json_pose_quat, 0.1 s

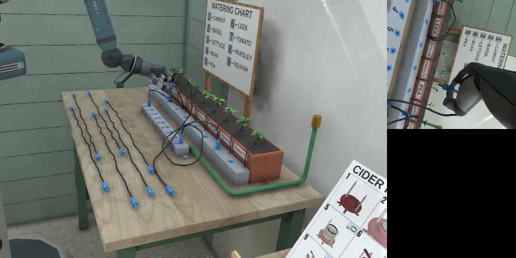R 434 -484 1036, 2 -87 -50, 99 -6 13, 2, tips 18 34 106, 19 57 107, 6 45 62. Base. Camera -662 -1162 1427, 81 43 -39, 49 -87 6
{"arm": {"position": [0.434, -0.484, 1.036], "rotation": [0.383, 0.650, 0.570, -0.324], "gripper": 0.002, "thumb": [0.018, 0.034, 0.106], "index": [0.019, 0.057, 0.107], "middle": [0.006, 0.045, 0.062]}, "base": [0.000, 0.000, 0.000]}

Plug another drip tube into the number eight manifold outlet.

{"arm": {"position": [0.420, -0.519, 0.986], "rotation": [0.393, 0.627, 0.560, -0.373], "gripper": 0.000, "thumb": [0.019, 0.046, 0.100], "index": [0.020, 0.046, 0.102], "middle": [0.006, 0.045, 0.063]}}
